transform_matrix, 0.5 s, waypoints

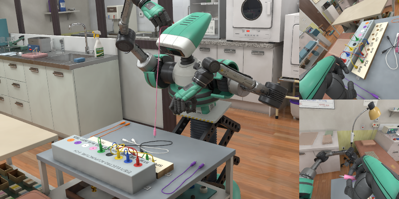R 389 104 547, -47 26 -85, 49 87 0, 1, tips 15 35 106, 19 56 107, 7 45 62, -10 43 55, -22 42 51. L 528 272 225, -4 -5 -100, -82 57 0, 12, tips 18 -28 106, 17 -66 108, 6 -44 74, -10 -40 66, -21 -39 59. Base. Camera 1573 1043 676, -71 -64 -28, -66 75 -5
right matrix: -0.737 0.486 -0.469 0.389 0.413 0.874 0.257 0.104 0.535 -0.004 -0.845 0.547; gripper: 0.001; thumb: 0.015 0.035 0.106; index: 0.019 0.056 0.107; middle: 0.007 0.045 0.062; ring: -0.010 0.043 0.055; little: -0.022 0.042 0.051
left matrix: -0.573 -0.819 -0.038 0.528 -0.817 0.574 -0.048 0.272 0.061 0.004 -0.998 0.225; gripper: 0.012; thumb: 0.018 -0.028 0.106; index: 0.017 -0.066 0.108; middle: 0.006 -0.044 0.074; ring: -0.010 -0.040 0.066; little: -0.021 -0.039 0.059
base: 0.000 0.000 0.000

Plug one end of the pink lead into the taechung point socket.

right matrix: -0.738 0.486 -0.469 0.389 0.413 0.874 0.257 0.104 0.534 -0.004 -0.845 0.547; gripper: 0.000; thumb: 0.016 0.040 0.104; index: 0.020 0.049 0.104; little: -0.021 0.042 0.051
